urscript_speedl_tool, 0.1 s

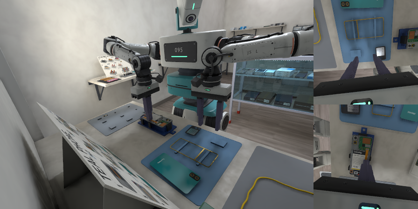R -71 340 636, 0 100 0, -71 0 -71, 0. L 173 329 509, 0 100 0, -76 0 65, 57. Base. Camera 393, -4 40 92, 99 10 0

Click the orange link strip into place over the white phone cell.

speedl(in_tool([-0.137, 0.033, -0.063, 0.01, -0.01, 0.07]), a=5) # right
rq_move(189) # right
speedl(in_tool([-0.007, 0.143, 0.052, 0.00, 0.00, 0.00]), a=5) # left
rq_move(141) # left
set_base([0.000, 0.000, 0.00])
